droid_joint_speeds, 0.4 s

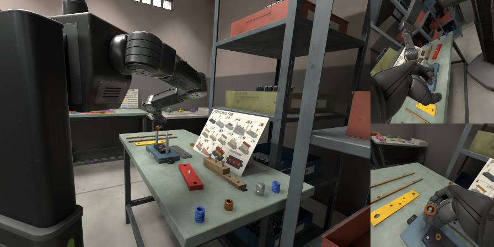R joints 78 20 -104 91 30 -65 130, 590 3 150, 21 38 -90, 88 -47 1, 22, tips 13 22 104, 20 56 105, 5 57 105, -8 35 47, -18 35 43. L joints 111 74 -110 110 129 -69 -68, 422 261 311, 3 -1 -100, 8 100 -1, 28, tips 13 -19 104, 21 -59 106, 5 -60 106, -8 -34 56, -18 -33 50. Torso joints 829. Base. Camera -387 -474 372, 94 29 -18, 30 -95 4

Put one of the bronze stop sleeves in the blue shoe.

[-0.12, -0.06, -0.07, -0.15, -0.12, 0.11, 0.07, 0.91, 0.003, -0.001, 0.001, -0.003, 0.000, 0.000, 0.001, -0.003, -0.001, 0.001, 0.004, -0.004, 0.000, 0.000, 0.000, 0.00, 0.00, 0.00, 0.00, 0.00, 0.00, 0.00, 0.65, 0.000, 0.000, 0.000, 0.000, 0.000, 0.000, 0.000, 0.000, 0.000, 0.000, 0.000, 0.000, 0.000, 0.000, 0.000, 0.000, 0.000, 0.000, 0.000]
